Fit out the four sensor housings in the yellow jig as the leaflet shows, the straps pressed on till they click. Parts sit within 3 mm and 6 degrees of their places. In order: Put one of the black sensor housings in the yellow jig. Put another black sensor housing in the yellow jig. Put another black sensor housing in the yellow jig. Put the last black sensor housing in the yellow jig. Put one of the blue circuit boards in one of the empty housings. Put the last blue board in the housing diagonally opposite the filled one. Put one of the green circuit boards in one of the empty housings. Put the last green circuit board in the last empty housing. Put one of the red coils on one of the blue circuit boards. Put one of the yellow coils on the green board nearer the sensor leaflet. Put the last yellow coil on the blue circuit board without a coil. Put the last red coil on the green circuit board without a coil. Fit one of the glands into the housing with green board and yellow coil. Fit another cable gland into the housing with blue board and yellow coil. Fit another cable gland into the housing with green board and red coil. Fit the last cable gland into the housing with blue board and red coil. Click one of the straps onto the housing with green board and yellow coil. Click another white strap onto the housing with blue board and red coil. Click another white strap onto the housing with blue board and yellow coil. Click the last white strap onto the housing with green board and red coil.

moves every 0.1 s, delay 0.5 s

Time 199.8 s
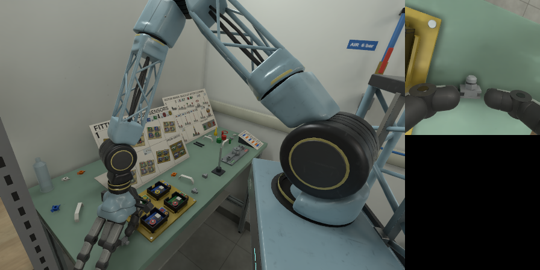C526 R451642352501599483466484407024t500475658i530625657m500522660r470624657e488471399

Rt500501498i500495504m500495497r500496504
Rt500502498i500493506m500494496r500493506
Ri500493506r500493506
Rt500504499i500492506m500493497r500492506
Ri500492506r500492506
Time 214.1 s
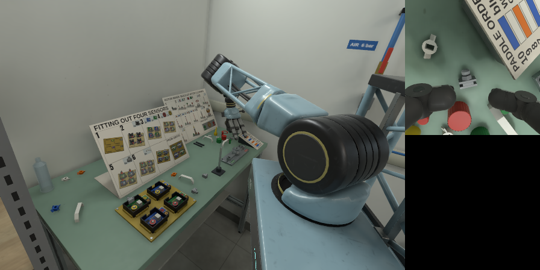C526 R561634546518598490528485405034t500470658i530625656m500527660r470623658e521529447

R500517500
R500510500
hold
hold
hold
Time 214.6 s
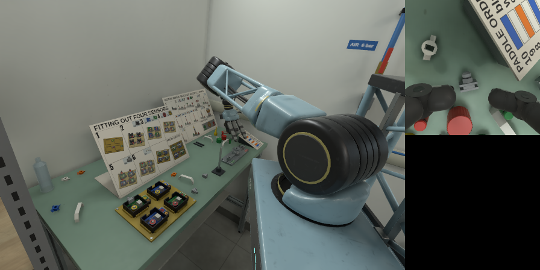C526 R561637546525596492529484405034t500470658i530625656m500527660r470623658e516532446

R500500499t500504500m500497500
Rt500506500m500495500
hold
Rm500495500
Rt500502500m500495500
Rt500502500m500495500
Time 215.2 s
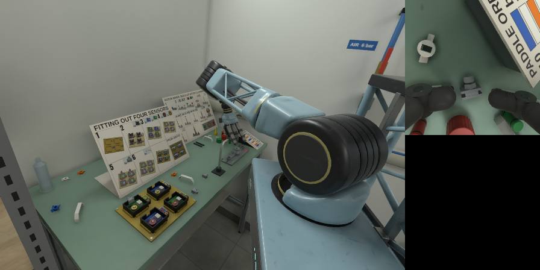C526 R560642546526596493529485406034t500470658i530625656m500527660r470623658e516535446

Rt500503500m500495500
Rt500504500m500495500
Rt500499500m500499500
Rt500501499i500497503m500496498r500499500
Rt500502498i500493506m500494496r500495504
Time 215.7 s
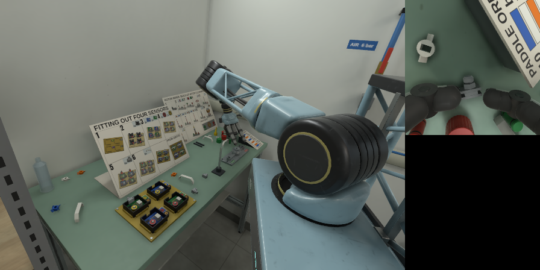C526 R560642546526596493529485406022t500476658i530625656m500521660r470623658e516535446

Ri500493506r500492507
Rt500504498i500492506m500493497r500493505
Ri500492506r500494504
Ri500492506r500495503
Ri500492505r500492505
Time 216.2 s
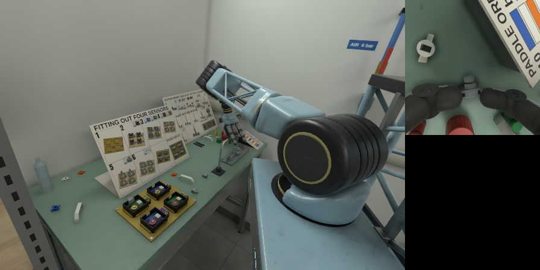C526 R561642546526596493529485406018t500477658i530625657m500518660r470622659e516535446

Ri500492505r500492505
Ri500492505r500493504
Ri500492505r500495502
Ri500492504r500497502
Ri500494503r500496502
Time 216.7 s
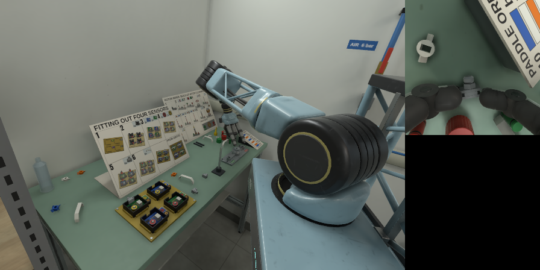C526 R561642546526596493529485405018t500477658i530613666m500517660r470610668e516535446

hold
R500493500i500496502r500498500
R500480500r500498500
R494466494500496500500r500498501e485476490
R485458483500488500500
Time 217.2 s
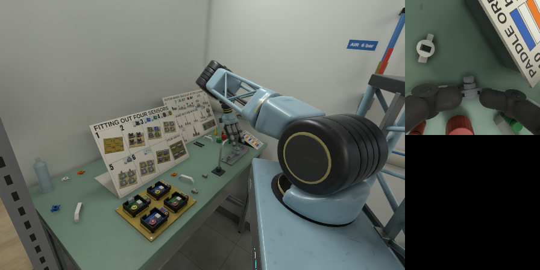C526 R561642546526596493529485405018t500477658i530601674m500517660r470601674e516535446

R474464471501480500500
R468479462501475501500
R465493456501471501500
R461499453501468501500
R459499451501467501500
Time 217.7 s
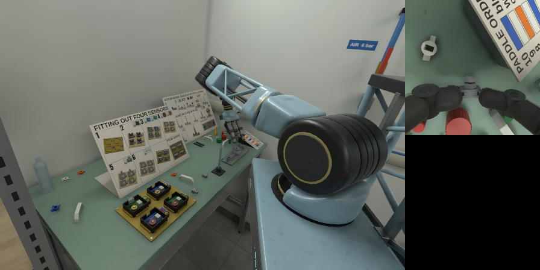C526 R560635545526596493531485406017t500477658i530595676m500517660r470596675e513529444

R459499450501466502500
R460500450501466502500
R460500451500466502500
R459499451500467502500
R459499452499467503500
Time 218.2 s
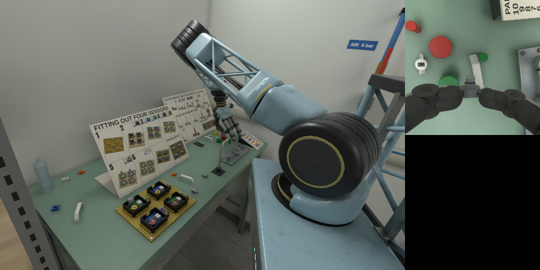C526 R543625527524597508570488430017t500477658i530595676m500517660r470595676e493503425

R460499452499466503500
R461499453499466503500
R461499453498467503500
R461500452498468503500
R462500452498469503500
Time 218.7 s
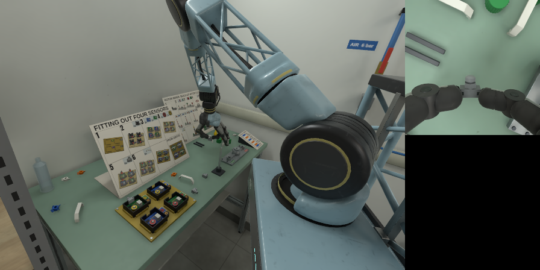C526 R521625502512597522598492484016t500477658i530595676m500517660r470595676e493475409

R464500451497472503500
R465500450497476502500
R467500447498481502500
R469500446498485502500
R472500445498489501500
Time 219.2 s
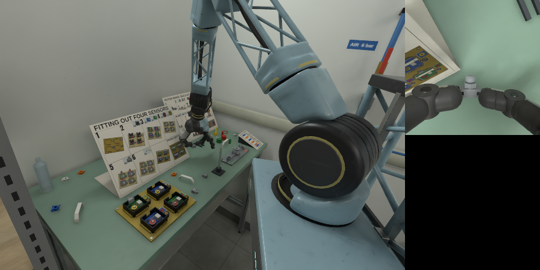C526 R498625478494597523589495544016t500477658i530595677m500517660r470595676e509458404

R474500444498493501500
R475500441
R478500442
R479504444
R481509451
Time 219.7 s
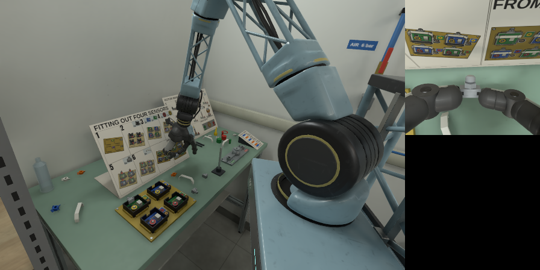C526 R479625451483597516564499577016t500477658i530595677m500517660r470595676e514451400

R488516468
R495519485
R498513496
R499504499
hold
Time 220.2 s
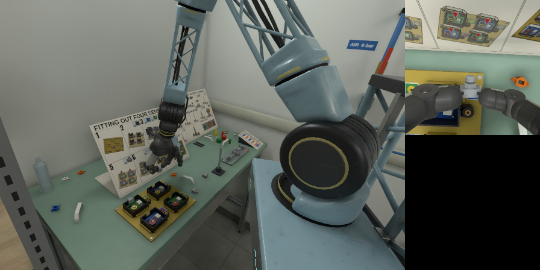C526 R465625421482597513559500580016t500477658i530595677m500517660r470595676e506448389

hold
hold
hold
R501500500
R501501501
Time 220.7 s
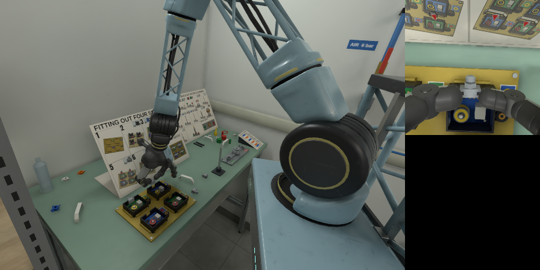C526 R461632412482597513559500580016t500477658i530595677m500517660r470595676e502453391

hold
hold
hold
R501500499502500498500
R501499499503500496500
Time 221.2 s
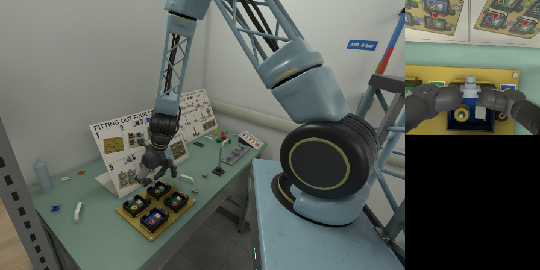C526 R461632412482597513559501580016t500477658i530595677m500517660r470595676e502453392

R500499498504501496500
R500499499504501496500
hold
hold
hold
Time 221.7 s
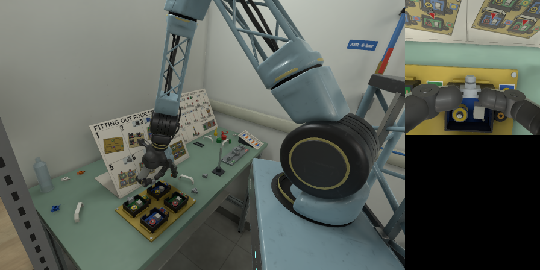C526 R462632413482598514559499580016t500477658i530595677m500517660r470595676e501453390

R501502501500501500500
R501504500499501500500
R501508500
R501509501
R500507500
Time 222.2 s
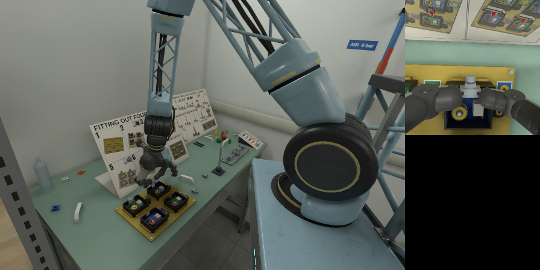C526 R462632412488598518560493580016t500477658i530595677m500517660r470595676e493452380

hold
hold
hold
Rt500502499m500497498
R500499500t500501500m500499500
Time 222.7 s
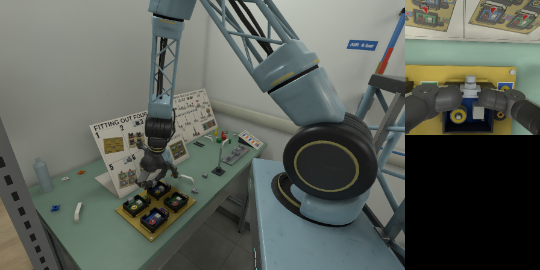C526 R462635413488598517561494579016t500477658i530595677m500517660r470595676e492455383

Rt500499500m500501500
hold
Rt500498500m500502500
Rt500496500i500514493m500506500r500513493
Rt500496500i500519490m500507500r500517490
Rt500498500i500517490r500516490
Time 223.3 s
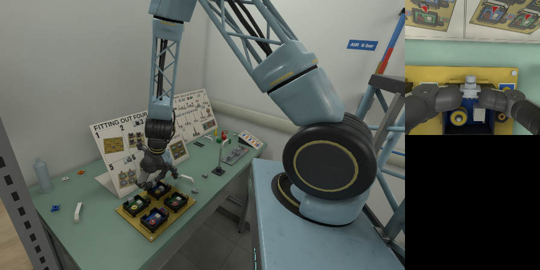C526 R462635412488598517561494579017t500477658i530595677m500517660r470595676e492455384

Ri500512491r500516489
Ri500509493r500513490
Ri500510492r500509492
Ri500507494
Ri500504496r500505496
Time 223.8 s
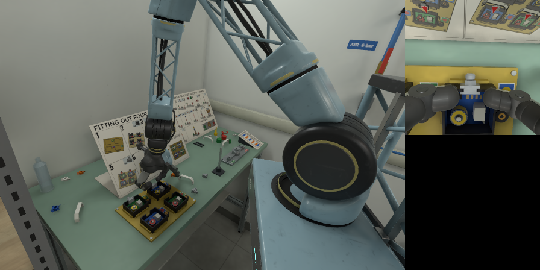C526 R462635412488598517561494579026t500473658i530610669m500523660r470608669e492455384

Rr500505496
Ri500504496
R501493500500502500500t500497500i500505496m500503500r500503497
R504482500500504500500r500502498
R509477499500508499500
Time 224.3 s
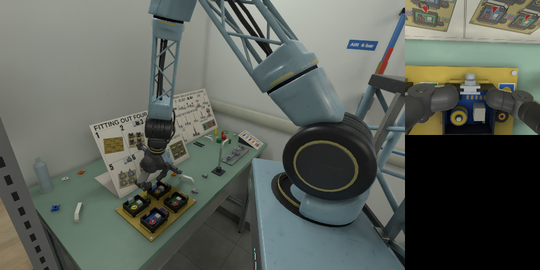C526 R462635412488598517561494579028t500473658i530623659m500524660r470619662e492455384

R515483500499514498500t500499500i500501499
R518490501499518497500
R521493502499521496500e481500458
R527494502499526495500e478505458
R534498502498531494500
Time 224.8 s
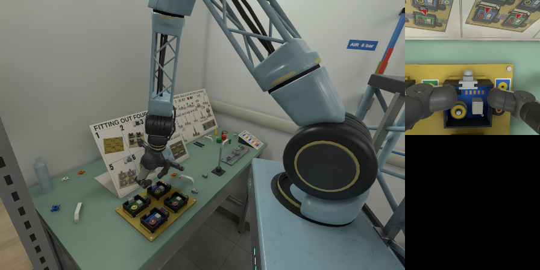C526 R463630413488598518564494577033t500471658i530624657m500527660r470624657e493452380

R537500503497535494500
R538500504496537495500
R539500504495537495500
R540501504495537496500
R539506504495536497500
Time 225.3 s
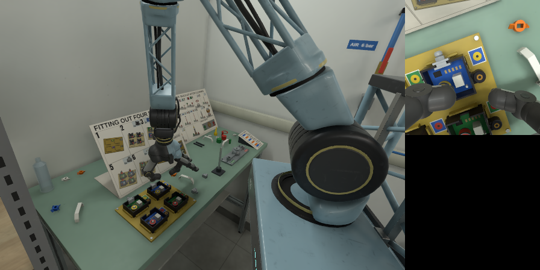C526 R474625413498599517585492552034t500470658i530625657m500527660r470625657e487449361

R538513504494534497500
R528520503495524498500
R514523502498512499500
R505516500499504500500
R502507499500501500500
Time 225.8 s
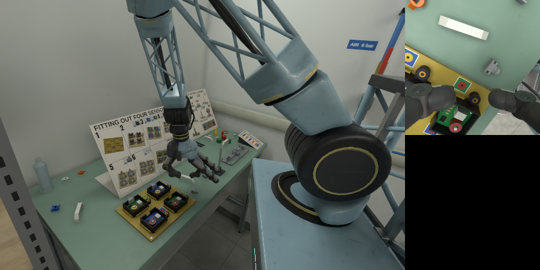C526 R496625413513599503598487483034t500470658i530625657m500527660r470625657e476457353

hold
hold
R499499500
hold
R500500500500501500500
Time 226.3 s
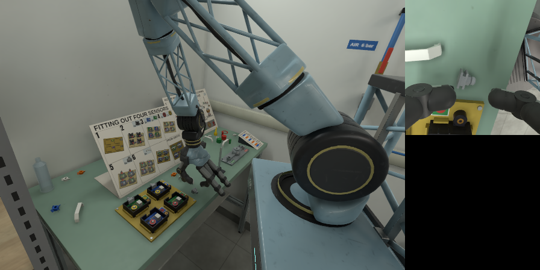C526 R506634414514599493588484455034t500470658i530625657m500527660r470625657e472466366

R499500500500504500500
R499500500500507500500
R499501500500509500500
R499505499500508500500
R499510499500506500500
R500515500500504500500
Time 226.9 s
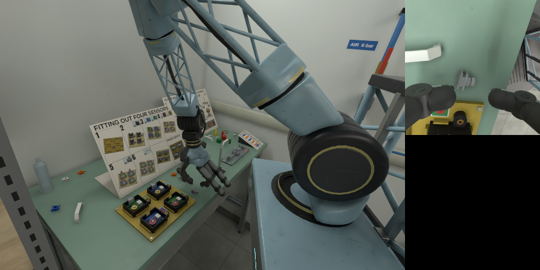C526 R506634414514599493588484455034t500470658i530625657m500527660r470625657e472466366

R500517500
R500515499
R501508500
R500502500
hold
